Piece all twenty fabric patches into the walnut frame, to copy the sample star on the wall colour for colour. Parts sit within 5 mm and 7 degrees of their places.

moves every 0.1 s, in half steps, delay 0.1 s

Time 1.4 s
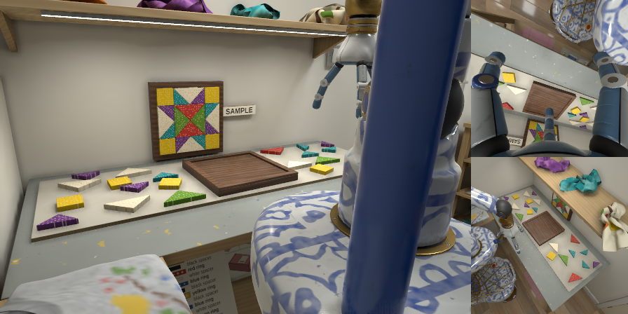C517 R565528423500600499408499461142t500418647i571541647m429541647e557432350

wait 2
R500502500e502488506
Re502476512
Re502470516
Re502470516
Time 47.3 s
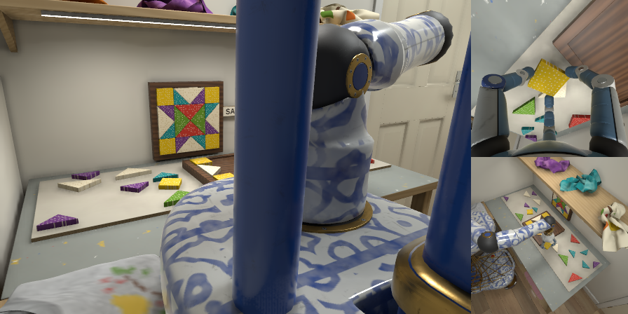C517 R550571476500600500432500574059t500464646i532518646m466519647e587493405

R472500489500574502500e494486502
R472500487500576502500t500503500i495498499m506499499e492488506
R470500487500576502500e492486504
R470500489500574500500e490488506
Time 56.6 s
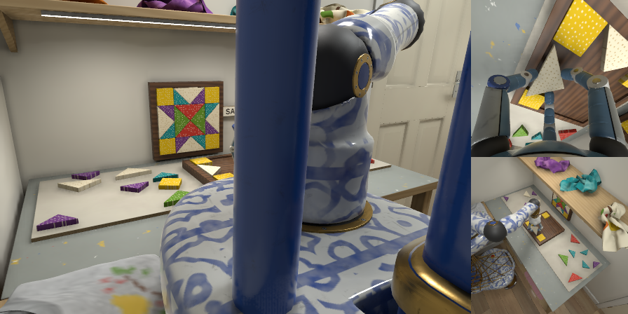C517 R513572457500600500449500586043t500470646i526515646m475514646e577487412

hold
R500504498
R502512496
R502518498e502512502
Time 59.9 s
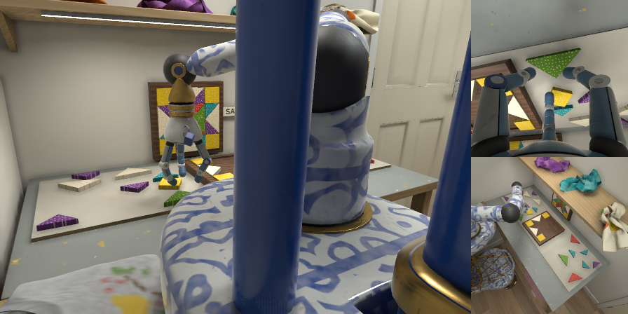C517 R468572428500600500401500514050t500466646i529516647m472516646e547490427

R395500438500444502500e396510510
R395498436500442502500e396514504
R397498438500442502500e392516496
R397500438500444502500e392518488
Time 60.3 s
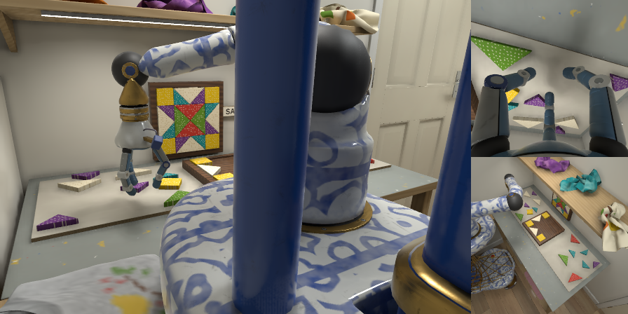C517 R445572414501600500405500470050t500466646i529516647m472516646e523492430

R397500438500444502500e394518480
R399500438500444502500e397516472
R411502446500450502500e409512468
R431504458500460502500e429512470
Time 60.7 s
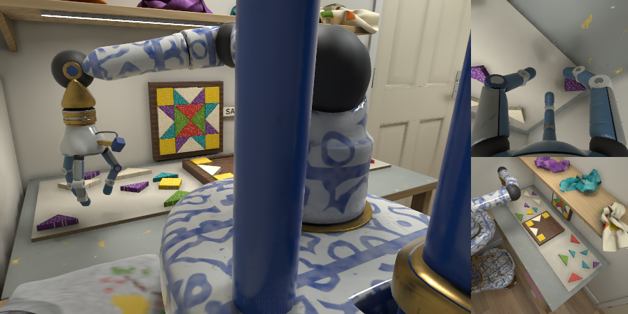C517 R422572400501600499426500433050t500466646i529516647m472516646e498496425

R455506473500474502500e458512481
R476506485502488502500
R490504496502496502500
R498502500
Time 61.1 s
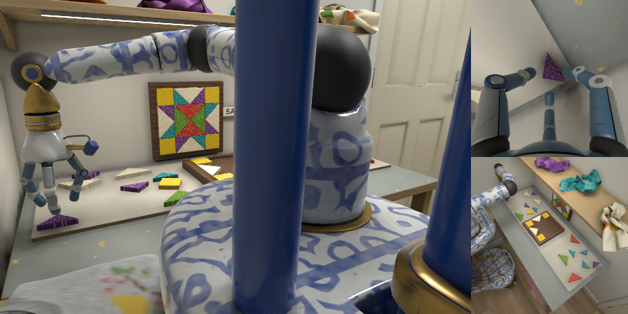C517 R411574393501600499442500418050t500466646i529516647m472516646e487498420

hold
hold
R500520502500494500500t500502500i498499500m502499500
R500538502500492500500t500505500i496498500m504498500
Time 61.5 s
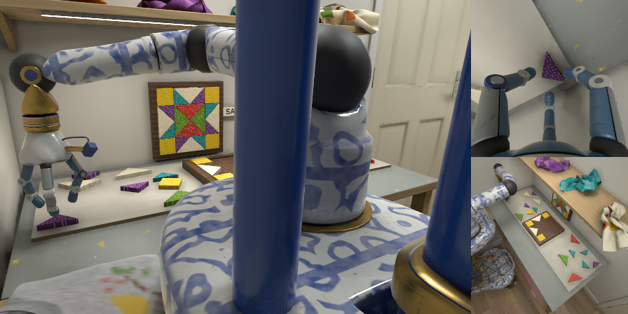C517 R411574393500600500442500418050t500466646i529516647m472516646e487498420

R500538500500494500500i496498500
R502528498t500501500i499500500m501500500
R500514500t500503499i495497498m505497498
Rt500502500i498499500m501499500
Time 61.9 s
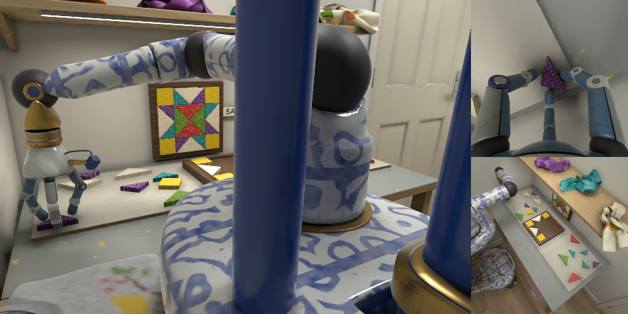C517 R411582393500600500446500416042t500471646i525515646m475515646e486502420

Ri497498499m503498499
Rt500503499i497498499m503498499
Rt500501500i499500500m501500500
Ri500500501m499500501
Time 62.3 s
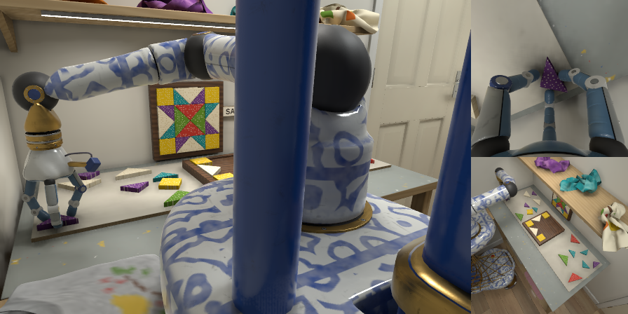C517 R411582393500600500446500416035t500474646i522512645m479512645e486502420

Rt500506501i496498501m504498501
Rt500508501i494497501m506497501
Rt500503499i496498499m504498499
Rt500501498i497498498m503498498
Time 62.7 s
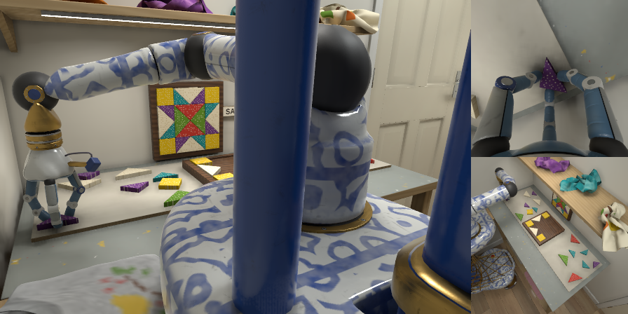C517 R411582393500600500446500416029t500478647i520512647m480512647e486502420

R500498500t500501498
R500482500e504500502
R502466502
R514456514500504502500
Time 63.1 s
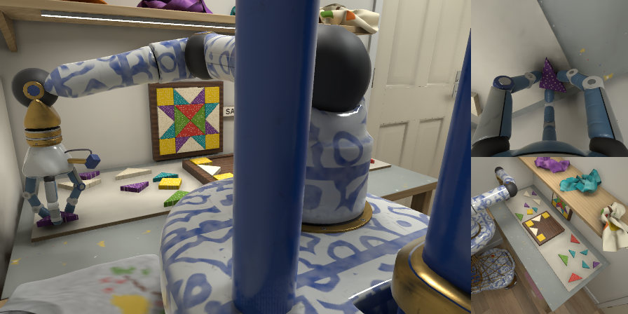C517 R411579394500600500446500416030t500477646i520511646m480511646e486502420

R529454531500508502500
R547464553498514500500e559480525
R560482569498518500500e569488528
R572494582500522500500e583490528
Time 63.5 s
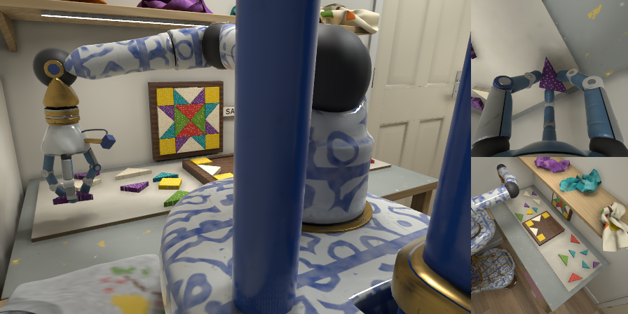C517 R419571402499600500440499420030t500477646i520511646m480511646e495497424

R580498588500524498500e587492524
R582498592500522498500e592500520
R584500592500522498500e590498514
R584500592500524500500e584496508
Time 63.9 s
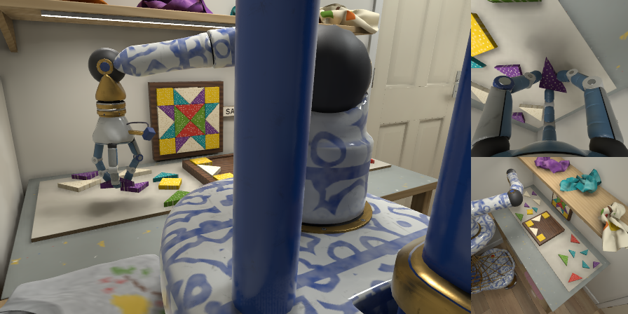C517 R436571422499600500427499432029t500477646i520511646m480511646e514495429

R582500592500524500500e576500504
R582500594500524498500e572500500
R582500592500524498500e568498495
R582498592502524498500e562500493
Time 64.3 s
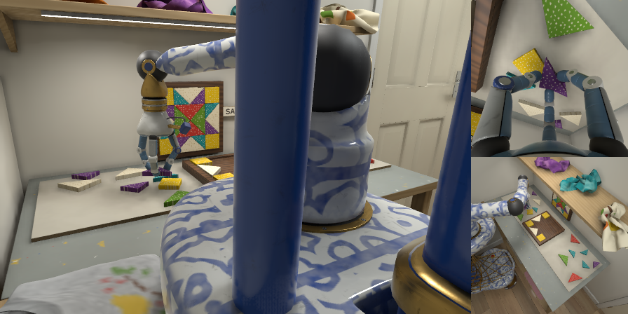C517 R454571442499600499416499446029t500477646i520511646m480511646e532495430

R582498590502524498500e552502493
R582500592500524500500e546504493
R580500590500524500500e538504493
R570502578502520498500e526504495
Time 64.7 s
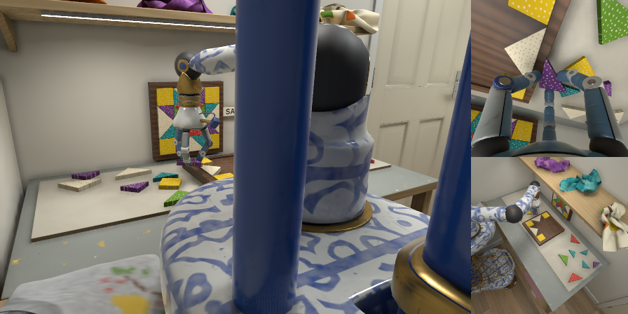C517 R472571462499600499407498463029t500477646i520511646m480511646e545496429

R557502561502516498500e518506496
R535504539502510500500
R520506520502506500500
R508506510
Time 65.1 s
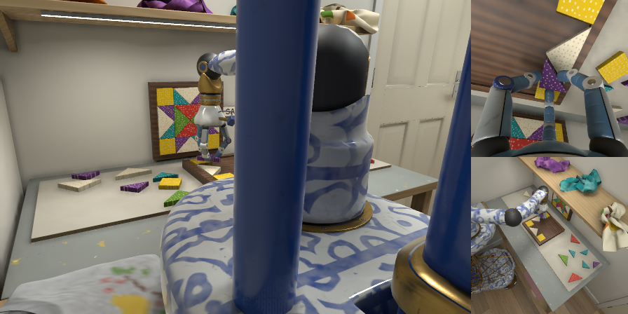C517 R482572474499600500404499472029t500477646i520511646m480511646e549497428

hold
hold
hold
R500506498
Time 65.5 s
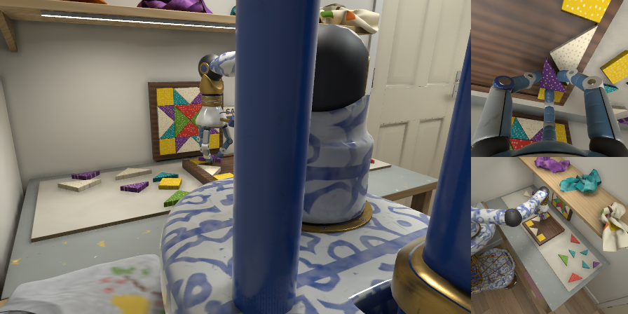C517 R483572475499600500404499473029t500477646i520511646m480511646e549498428

R502512496
R502512498500502500500
R502510500
R500506500
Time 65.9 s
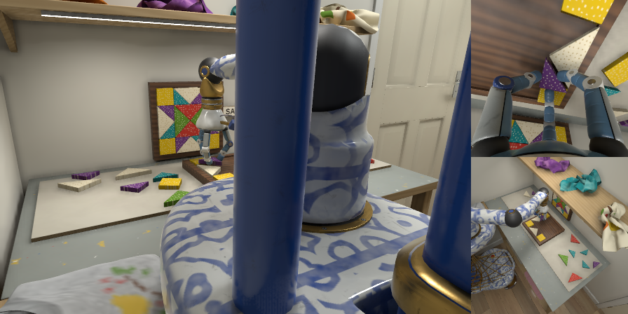C517 R483574474499600500404499474029t500477646i520511646m480511646e550498428

hold
hold
R500498502t500501500i499499500m501500500
Rt500499500i499500500m501500500
Ri501501500m499500500
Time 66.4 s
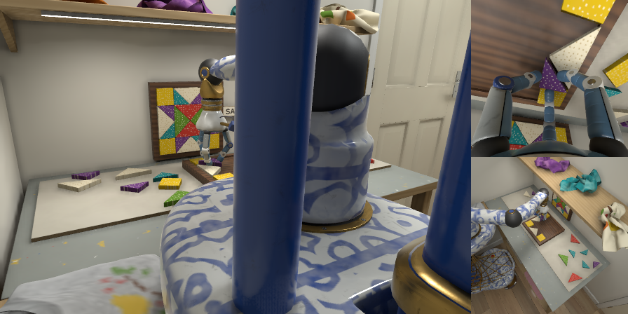C517 R483575474499600500403499474030t500477646i520511646m480511646e549499428

Rt500498500i501501500m498501500
Rt500498500i502501500m498501500
Rt500497500i503502500m497502500
Rt500491500i508505500m492505500
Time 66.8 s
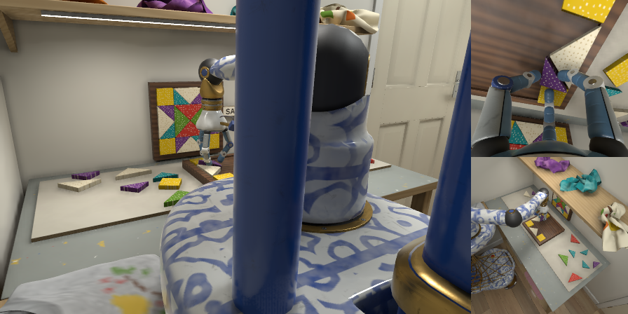C517 R483575474499600500403499474033t500475646i521512646m479512646e549499428

Rt500486500i512507500m488508500
Rt500484500i514508500m486509500
hold
Ri506504500
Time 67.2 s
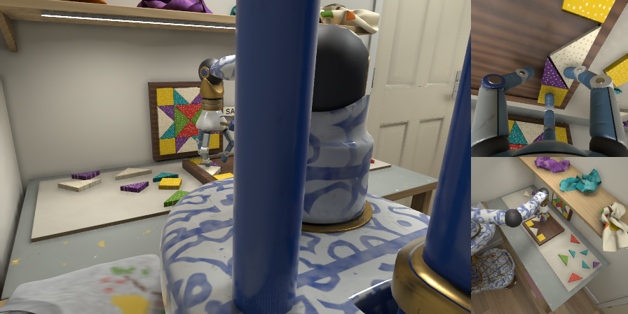C517 R483575474499600500403499474059t500461646i532518646m468519646e549499428

hold
R494494494500494500500
R486486488500482500500
R478484478500468500500
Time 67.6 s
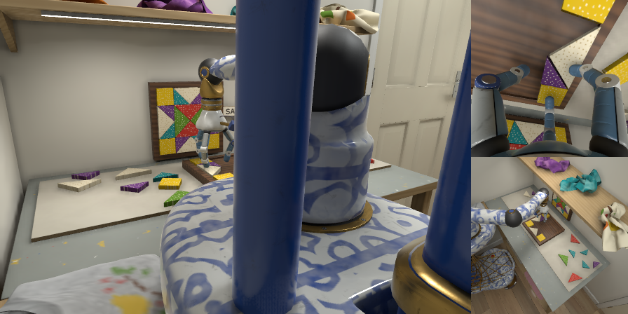C517 R483574474499600500404499472072t500456646i538522646m462522646e549498428

R469490467498454498500e490500502
R461498459498442498500e486506504
R455500455500434500500e486506504
R453500451500432500500e482502504
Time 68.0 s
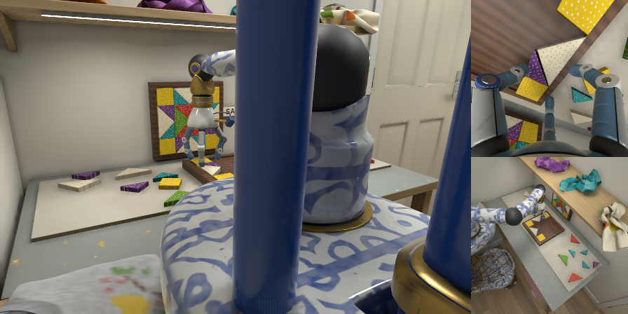C517 R476572467500600500418500442072t500456646i538522646m462522646e547498428

R453500449500432500500e476502505
R453500451500430500500e474502505
R453500451498430500500e472506505
R455500455498436500500
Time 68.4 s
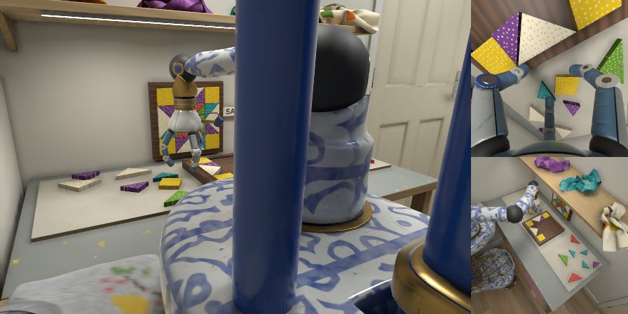C517 R466572457500600500459500409072t500456646i538522646m462522646e542498429

R463502463500448502500
R475504473500462502500
R484506484500476500500
R492506492500488500500
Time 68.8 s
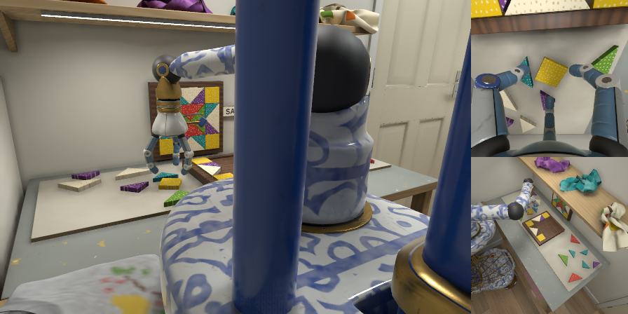C517 R458573448499600500498500400072t500456646i538522646m462522646e537498430

R498504498
R502502500
hold
R500500500
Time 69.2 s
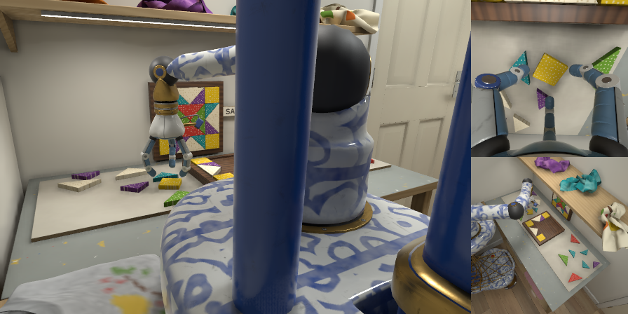C517 R457574447500600500503500400072t500456646i538522646m462522646e536499430

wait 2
R500520500t500501500i498499500m501499500e500518502
R502538498t500503500i495497500m504497500e502526502
R502538498t500501500i499499500m501499500e498524502
R502528500t500503500i496497500m504497500
